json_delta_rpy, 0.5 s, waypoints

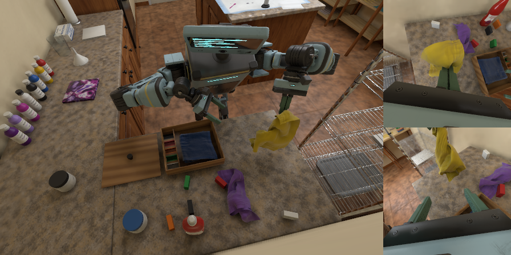R 437 -94 1119, 39 72 -57, 88 -48 -1, 80. L 539 126 1189, 51 -25 -82, -43 -90 0, 2. Base. Camera 932 -287 1763, -57 7 -82, 19 98 -5

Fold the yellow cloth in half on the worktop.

{"right": {"position": {"x": 0.1, "y": -0.2, "z": -0.3}}, "left": {"position": {"x": 0.0, "y": -0.1, "z": 0.7}, "rotation": {"roll": 0.0, "pitch": 0.0, "yaw": 0.1}, "grip": 0.00}, "base": {"forward": -0.2, "left": -0.2, "turn_left": 0.0}}
